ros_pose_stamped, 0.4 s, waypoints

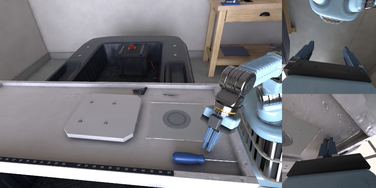R 530 -621 807, 31 -26 -91, 66 75 0, 7. L 311 -32 961, 0 0 -100, 0 100 0, 94. Camera 925 -758 1298, -80 -14 -59, -13 99 -7
right_pose: {position: {x: 0.5303, y: -0.6212, z: 0.8066}, orientation: {x: 0.348, y: 0.915, z: -0.071, w: 0.194}}
right_gripper: {position: 0.0068}
left_pose: {position: {x: 0.3112, y: -0.0317, z: 0.9615}, orientation: {x: 0.000, y: -1.000, z: -0.001, w: 0.001}}
left_gripper: {position: 0.0940}

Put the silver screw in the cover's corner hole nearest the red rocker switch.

right_pose: {position: {x: 0.5302, y: -0.6206, z: 0.8095}, orientation: {x: 0.348, y: 0.915, z: -0.071, w: 0.194}}
right_gripper: {position: 0.0038}
left_pose: {position: {x: 0.3114, y: -0.0317, z: 0.9614}, orientation: {x: 0.000, y: -1.000, z: 0.000, w: 0.000}}
